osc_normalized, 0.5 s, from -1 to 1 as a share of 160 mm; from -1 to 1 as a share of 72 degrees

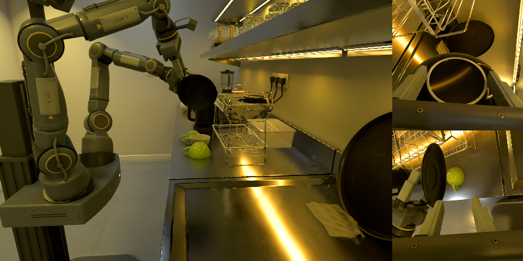R 460 -69 425, 30 48 -82, -9 -85 -53, 40. L 521 74 345, 79 -48 -38, 18 -41 89, 90. Camera 463 -937 446, 5 96 -27, 100 -6 -1

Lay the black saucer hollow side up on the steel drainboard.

[0.161, 0.112, -0.068, 0.079, -0.038, -0.025, 0.27, -0.022, -0.413, -0.086, -0.181, 0.027, -0.022, -0.46]
